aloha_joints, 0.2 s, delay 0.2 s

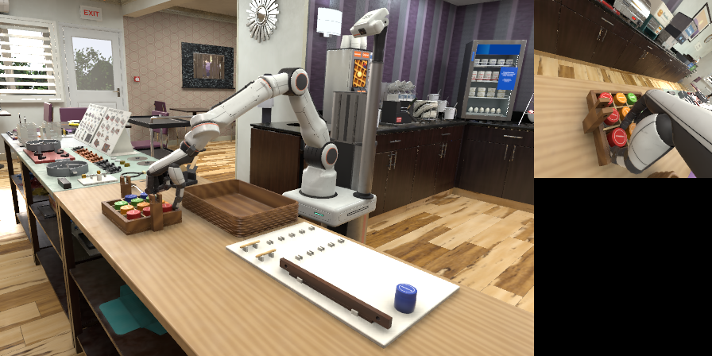R joints 3 27 90 -53 50 58, 741 -119 847, -1 0 -100, 66 -75 0, 26, tips 21 33 176, 21 97 177, 9 64 89, -14 61 80, -31 59 72. Torso joints 374. Base. Camera 1314 938 1248, -68 -69 -25, -72 70 3
[0.056, 0.473, 1.574, -0.920, 0.865, 1.005, 0.19, 0.021, 0.033, 0.176, 0.021, 0.097, 0.177, 0.009, 0.064, 0.089, -0.014, 0.061, 0.080, -0.031, 0.059, 0.072, 0.374, 0.000, 0.000, 0.000]

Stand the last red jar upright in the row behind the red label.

[0.056, 0.474, 1.573, -0.922, 0.864, 1.008, 0.25, 0.022, 0.029, 0.176, 0.022, 0.103, 0.178, 0.009, 0.064, 0.089, -0.014, 0.061, 0.080, -0.030, 0.059, 0.072, 0.374, 0.000, 0.000, 0.000]
